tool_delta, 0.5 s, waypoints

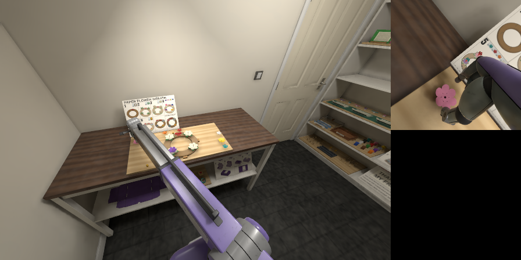R -457 673 738, 0 100 0, -58 0 82, 33, tips 15 11 122, 15 83 123, 6 36 87, -9 31 78, -19 32 70. Base. Camera 735, 0 62 78, 100 0 0

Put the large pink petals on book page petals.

R500500528500500500500t500500500i500500500m500500500r500500500l501500500 B500500500
